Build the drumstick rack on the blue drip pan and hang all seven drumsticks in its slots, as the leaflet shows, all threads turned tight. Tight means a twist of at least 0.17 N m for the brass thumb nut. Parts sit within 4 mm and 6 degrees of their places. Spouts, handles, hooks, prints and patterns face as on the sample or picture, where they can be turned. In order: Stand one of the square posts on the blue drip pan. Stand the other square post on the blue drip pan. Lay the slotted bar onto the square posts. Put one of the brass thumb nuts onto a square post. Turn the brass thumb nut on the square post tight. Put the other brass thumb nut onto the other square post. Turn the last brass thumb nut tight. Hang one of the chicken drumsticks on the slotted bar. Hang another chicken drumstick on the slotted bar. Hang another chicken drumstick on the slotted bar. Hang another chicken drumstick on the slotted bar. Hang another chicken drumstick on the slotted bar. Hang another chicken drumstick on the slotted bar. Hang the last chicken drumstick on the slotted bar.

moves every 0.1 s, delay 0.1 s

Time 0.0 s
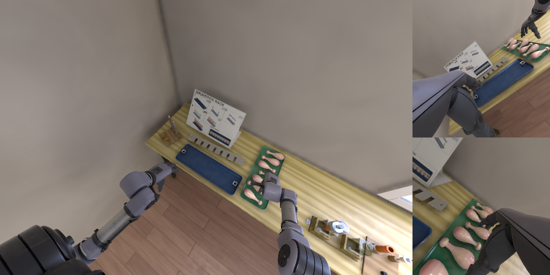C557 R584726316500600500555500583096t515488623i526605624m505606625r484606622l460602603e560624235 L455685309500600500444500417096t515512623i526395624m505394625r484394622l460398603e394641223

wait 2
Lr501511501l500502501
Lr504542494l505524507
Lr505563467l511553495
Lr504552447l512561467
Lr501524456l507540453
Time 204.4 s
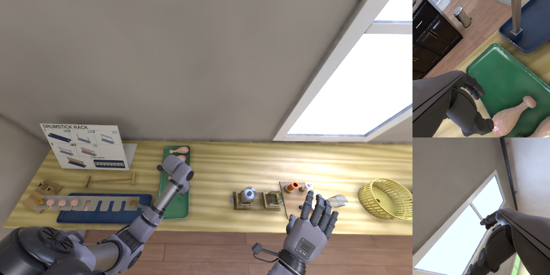C557 R576630275553545571525411538096t515488623i526605624m505606625r484606622l460602603e520650155 L469713319509589544494456590051t515486624i523420626m505420625r489460566l473462559e437655247

B511500507
hold
hold
hold
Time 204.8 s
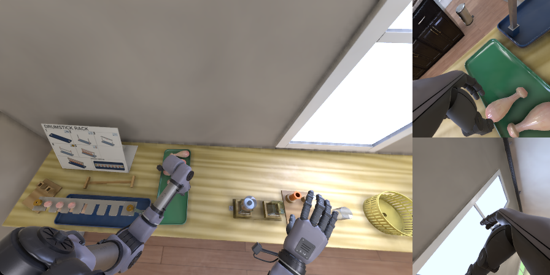C557 R575626268554545571525411538096t515488623i526605624m505606625r484606622l460602603e518646149 L468709313509589544495456590051t515486624i523420626m505420625r489460566l473462559e435651241

hold
hold
hold
L500509505
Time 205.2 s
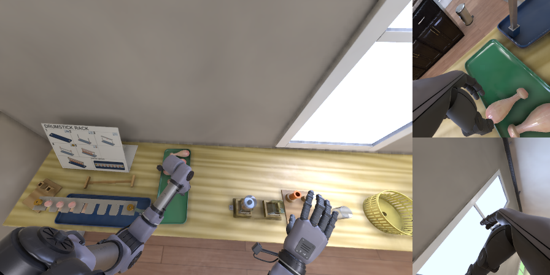C557 R575626268554545571525411538096t515488623i526605624m505606625r484606622l460602603e518646149 L468709313509589544495456590051t515486624i523420626m505420625r489460566l473462559e435651242

L500518510500499500500
L500520512
L501519510
L502518509
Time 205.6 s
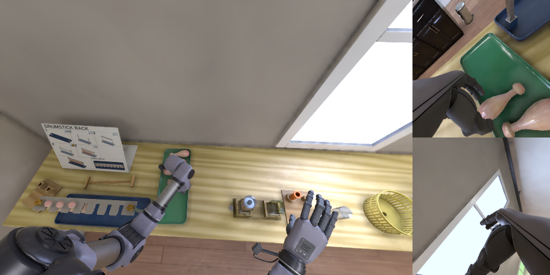C557 R575626268554545571525411538096t515488623i526605624m505606625r484606622l460602603e518646149 L468716317508589544494456590051t515486624i523420626m505420625r489460566l473462559e436651245

L502516507
L501508504
L500502501
hold
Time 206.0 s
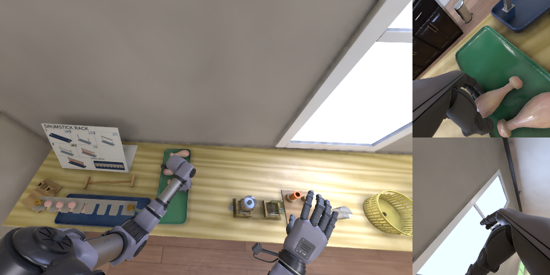C557 R575626268554545571525411538096t515488623i526605624m505606625r484606622l460602603e518646149 L469721319508589544494456590051t515486624i523420626m505420625r489460566l473462559e438651249

hold
Lt500498500i500502500m500502500
Lt500495500i500505500m500505500
Lm500505500
Lt500495500i499506500m500505500
Lt500496500i499506500m500505500
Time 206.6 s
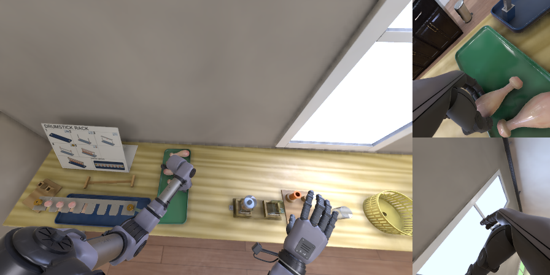C557 R575626268554545571525411538096t515488623i526605624m505606625r484606622l460602603e518646149 L469721319508589544494456590043t515482624i523424626m505425625r489460566l473462559e438651249

Lt500501500i500501500m500505500
Lt499500500i500502500m500501500
Lt500494499i500504499m500501499
Lt501489499i500506499m500502499r500500497l500500498
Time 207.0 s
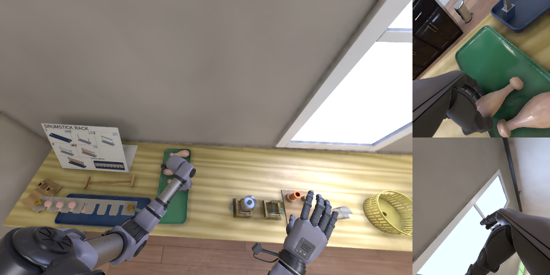C557 R575626268554545571525411538096t515488623i526605624m505606625r484606622l460602603e518646149 L469721319508589544494456590042t515483625i523426626m505427626r489460566l473462559e438651249

Lm500503499
Li500506499m500504499r500500497l500500497
Lr500500497
L500498500l500500498
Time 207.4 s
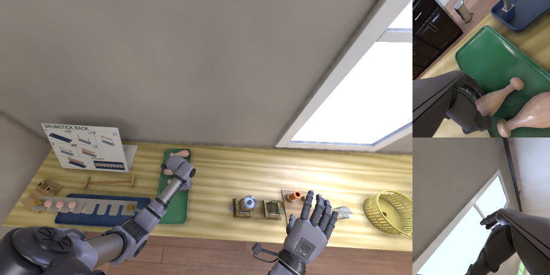C557 R575626268554545571525411538096t515488623i526605624m505606625r484606622l460602603e518646149 L469721319508589544494456590039t515481625i523426626m505428625r489460563l473462557e438651249

L500487500t501491498m500504499r500500497l500500498
L500473500
L500459500502502503500r500499497l500499498
L500451499504504505500t501491499i499507499l500499498
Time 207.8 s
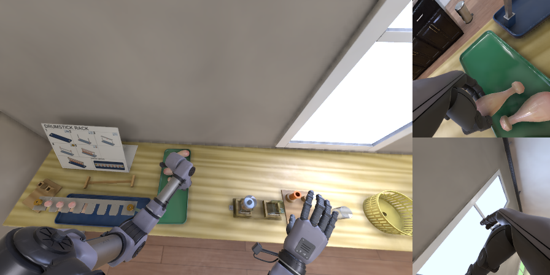C557 R575626268554545571525411538096t515488623i526605624m505606625r484606622l460602603e518646149 L469713319508589545495456589039t515481624i523426626m505428625r489460560l473462554e437651248

L501445499508504505500t501489499m500505499r500499497l500499498
L500442499512504505500t501488498i499508498r500499498l500499498
L499441498515505502500
L497442496517505500500r500499499
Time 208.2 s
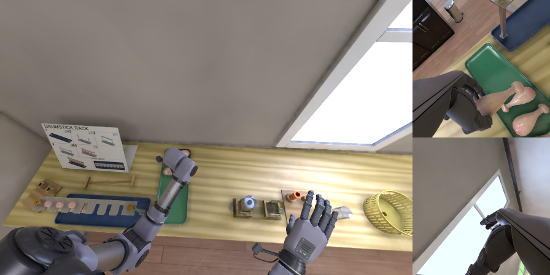C557 R575626268554545571525411538096t515488623i526605624m505606625r484606622l460602603e518646149 L469688319506582557503443582038t515480624i523427626m505428625r488458556l472461552e441651242

L487448492518506500500
L477453486516506502500
L464467477511505507500
L456482471507503511500
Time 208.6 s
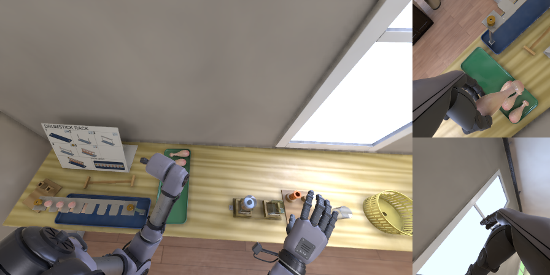C557 R575626268554545571525411538096t515488623i526605624m505606625r484606622l460602603e518646149 L462666315511566574511425566038t515480624i523427625m505428625r488457556l472460552e443651231

L452492468503500514500
L452498468499496516500
L452500468498494519500
L451501467497493521500
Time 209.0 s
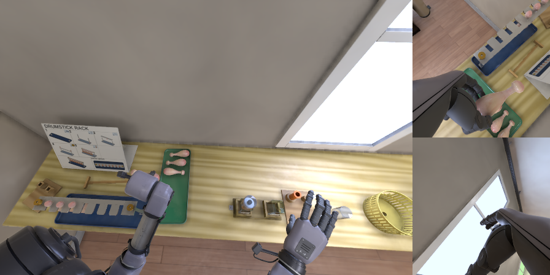C557 R575626268554545571525411538096t515488623i526605624m505606625r484606622l460602603e518646149 L440662301496565576526428564038t515480624i523427625m505428625r488457556l472460552e434648215

L453501467496493522500
L453500468496495524500
L453501468496499525500
L453502468495502526500
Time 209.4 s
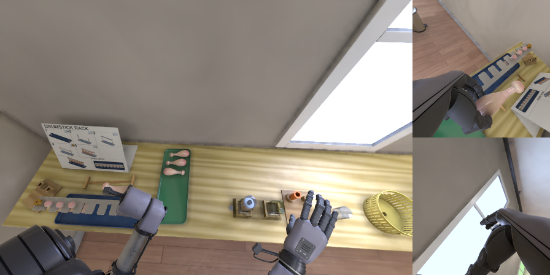C557 R575626268554545571525411538096t515488623i526605624m505606625r484606622l460602603e518646149 L415662285466562571546446570038t515480624i523427625m505428625r488457556l472460552e421639197

L452501467495504525500
L451501467495505524500
L451501466497505524500
L451502467499503524500
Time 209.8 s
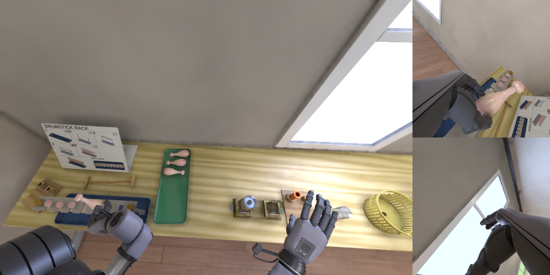C557 R575626268554545571525411538096t515488623i526605624m505606625r484606622l460602603e518646149 L396663272451552570565469569038t515480624i523427625m505428625r488457556l472460552e409628187

L453506468500502523500
L452512470501503523500
L457527476502507519500
L466541485501510513500
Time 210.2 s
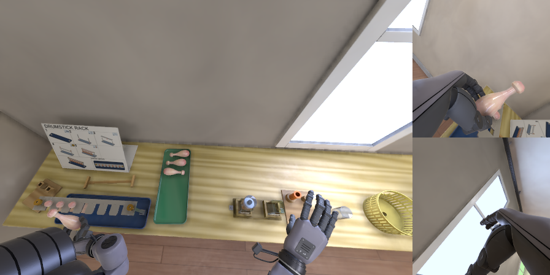C557 R575626268554545571525411538096t515488623i526605624m505606625r484606622l460602603e518646149 L375666259441532574576492564038t515480624i523427625m505428625r488457556l472460552e393612181

L478551495501511508500
L488556503501510505500
L494555507501508504500
L495547507501506505500
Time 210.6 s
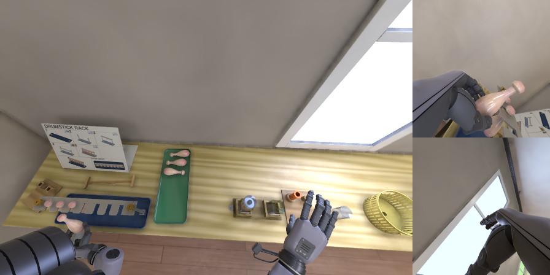C557 R575626268554545571525411538096t515488623i526605624m505606625r484606622l460602603e518646149 L366688258450523584586501551038t515480624i523427625m505428625r488457556l472460552e392618187

L496538505501505507500
L497526503502504507500
L499515501501502504500i499507499m500506498l500499499
L499505500500501501500
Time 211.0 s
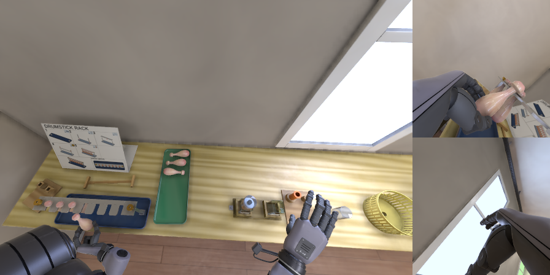C557 R575626268554545571525411538096t515488623i526605624m505606625r484606622l460602603e518646149 L365703261455515588589508545038t515480624i523427625m505428625r488457556l472460551e399631198

hold
hold
hold
hold
hold
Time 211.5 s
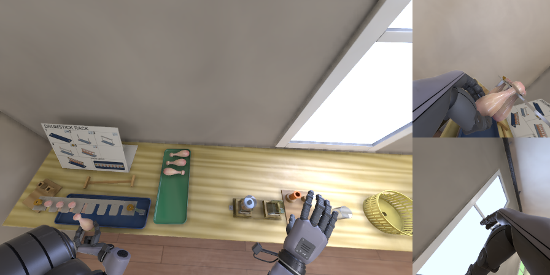C557 R575626268554545571525411538096t515488623i526605624m505606625r484606622l460602603e518646149 L365704261455515588589508544038t515481624i523427625m505428625r488457556l472459551e399632199

L500499499
L499499499
hold
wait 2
L502500506503500503500
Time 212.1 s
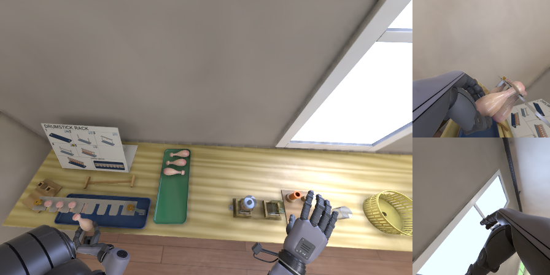C557 R575626268554545571525411538096t515488623i526605624m505606625r484606622l460602603e518646149 L365703260455515588589508544038t515481624i523427625m505428625r488457556l472459551e399631198

L504499512506501506500
L504499518
L501499519501500502500t503488498
L500500519
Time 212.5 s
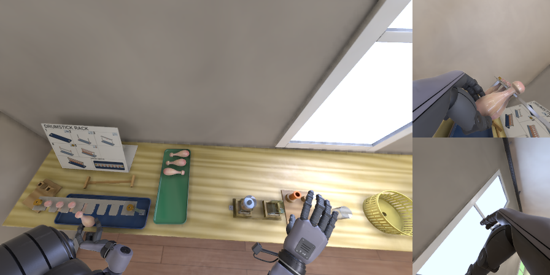C557 R575626268554545571525411538096t515488623i526605624m505606625r484606622l460602603e518646149 L366703265455508589589511544038t515481624i523427625m505428625r488457556l472459551e401635203

L502500520
L501501515502500500500
L500503511503500499500
L500504506504500499500
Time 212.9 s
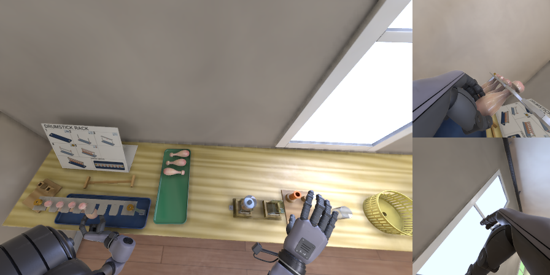C557 R575626268554545571525411538096t515488623i526605624m505606625r484606622l460602603e518646149 L366703273455506589589511544038t516481624i523427625m505428625r488457556l472459551e401637208

L501504504505500500500
L501504505504500500500
L500503506503500500500
L499501505
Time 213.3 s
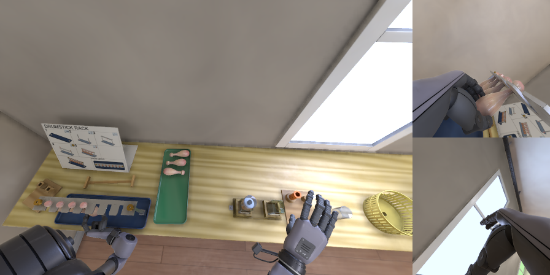C557 R575626268554545571525411538096t515488623i526605624m505606625r484606622l460602603e518646149 L367705275455501589589508545038t516481624i523427625m505428625r488457556l472459551e403640212

L500500502
hold
hold
hold
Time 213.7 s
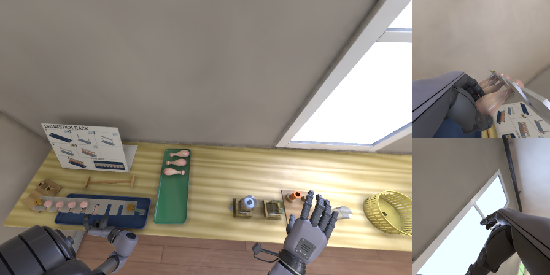C557 R575626268554545571525411538096t515488623i526605624m505606625r484606622l460602603e518646149 L367705277455500589589507545038t516481624i523427625m505428625r488457556l472459551e404640213

Lt500491498i500505499m500504499
Lt500497500i500502500m500501500
Lt500501500i500499500m500499500
hold
Lt501500500i500499500m500499500
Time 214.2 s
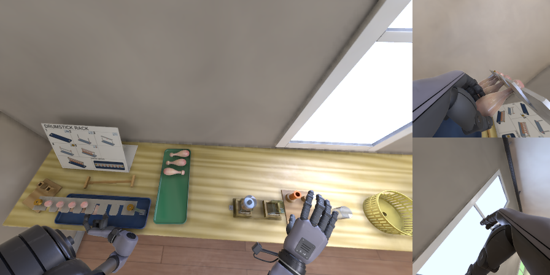C557 R575626268554545571525411538096t515488623i526605624m505606625r484606622l460602603e518646149 L367705277455500589589507545040t516482624i523426626m505428625r488457556l472459551e404640213

Lt501500500i500499500m500499500
Lt501503500i500497500m500497500
Lt500505500i500495500m500494500r500501503l500501502
Lt499504500r500502506l501502505
